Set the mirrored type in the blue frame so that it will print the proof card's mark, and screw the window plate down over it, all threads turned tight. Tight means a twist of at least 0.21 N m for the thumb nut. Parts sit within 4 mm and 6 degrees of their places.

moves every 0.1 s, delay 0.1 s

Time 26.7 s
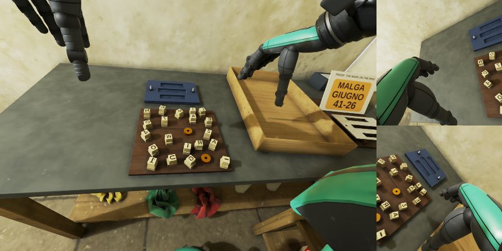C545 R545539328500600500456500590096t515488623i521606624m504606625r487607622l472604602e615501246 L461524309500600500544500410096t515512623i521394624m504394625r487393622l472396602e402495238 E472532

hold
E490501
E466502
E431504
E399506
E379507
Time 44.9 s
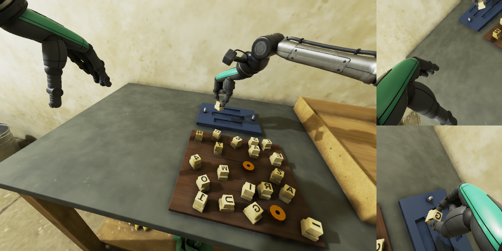C536 R533557374499600499460501592006t515532624i515561625m506545563r490542556l478542551e592515283 L446532324500600500467500406096t515512623i521394624m504394625r487393622l472396602e385503236 E490514

R518503541501536499500e465493515
R516503535501531499500
R512505527501524499500
R508508520501518499500
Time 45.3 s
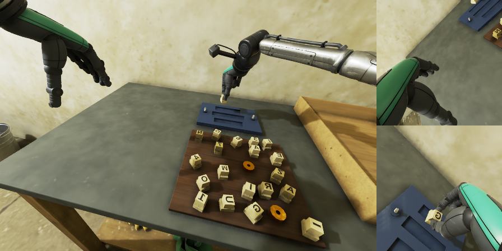C536 R540558390499600499507501600006t515532624i515561625m507545563r490542556l478542551e579512289 L446532324500600500467500406096t515512623i521394624m504394625r487393622l472396602e385503236 E490514

R505507513501511499500
R502504506
R501500501500501500500
R500500499500500500500
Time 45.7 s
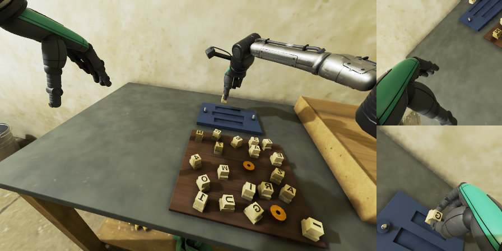C536 R542560394500600500520500598006t515532624i515561625m507545563r490542556l478542551e572514292 L446532324500600500467500406096t515512623i521394624m504394625r487393622l472396602e385503236 E490514

hold
hold
R501505499500502499500
R501511498501503498500
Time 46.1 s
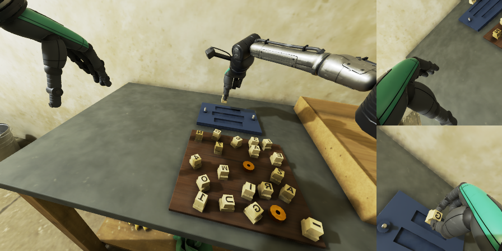C536 R542560394500600500520500598006t515532624i515561625m506545563r490542556l478542551e572514292 L446532324500600500467500406096t515512623i521394624m504394625r487393622l472396602e385503236 E490514

R501515498
R501515499
R501513499
R500510499
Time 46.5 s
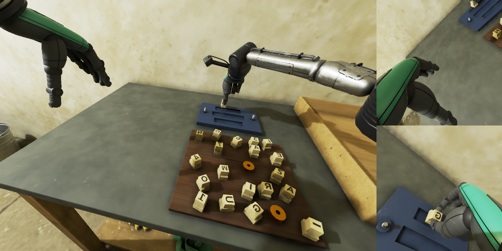C536 R542566394502600501522499597006t515532624i515561625m506545563r490542556l478542551e573516292 L446532324500600500467500406096t515512623i521394624m504394625r487393622l472396602e385503236 E490514

R500508500
R500508500
R500507500
R500505499
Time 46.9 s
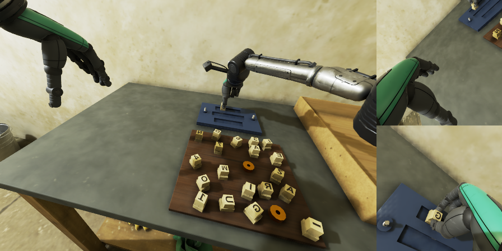C536 R542570394502600501522499597006t515532624i515561625m507545563r490542556l478542551e573517292 L446532324500600500467500406096t515512623i521394624m504394625r487393622l472396602e385503236 E490514

Re499497500
hold
hold
hold
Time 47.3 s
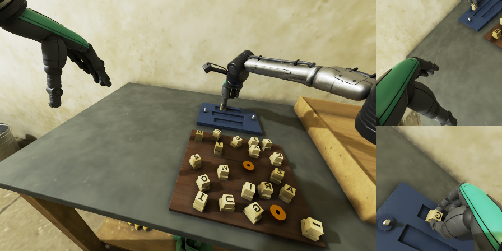C536 R542571394502600501522499597006t515532624i515561625m507545563r490542556l478542551e573517292 L446532324500600500467500406096t515512623i521394624m504394625r487393622l472396602e385503236 E490514

Rt501510497i502490497
Rt501500500i500499500
Rt500499500i500501500
Rt500499500i500502500
Rt500498500i500502500
Rt500498500i500502500
R500499500t500492500i499508500m500499504r500500503l500499503
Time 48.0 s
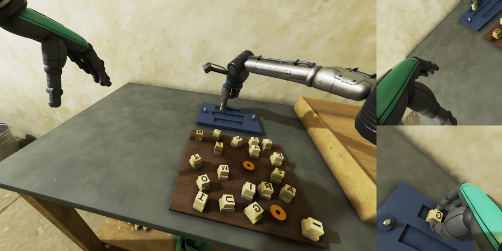C536 R542571394502600501522499597010t515529625i515564626m506545563r490542556l478542551e573517292 L446532324500600500467500406096t515512623i521394624m504394625r487393622l472396602e385503236 E490514

Rt500493500r500499504
Rt500495500i500505500m500499508r500497505l501498506
Rm500500505r500499506l500499504
Rm500500506l500500503
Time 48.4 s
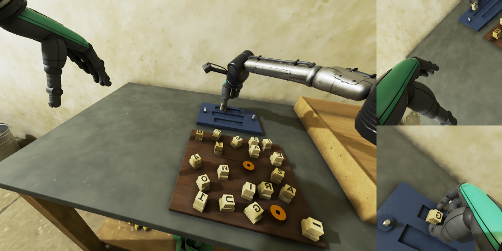C536 R542571394502600501522499597020t515523625i515571626m507544569r490540561l478540555e573517292 L446532324500600500467500406096t515512623i521394624m504394625r487393622l472396602e385503236 E490514

Rm500499503r500501503l500500502
Rm500500502r500500502
Rm500500502
R500497500l501500501
R500495500r500500501
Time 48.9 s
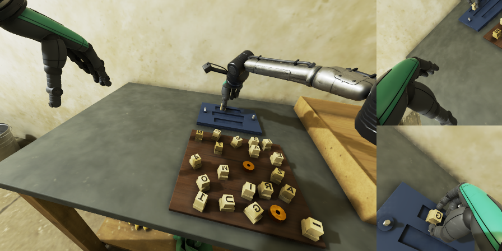C536 R542571394502600501522499597020t515522625i515571626m507543573r490540565l478540558e573517292 L446532324500600500467500406096t515512623i521394624m504394625r487393622l472396602e385503236 E490514

R500491500
R500487499l500499501
R500482499
R500479500
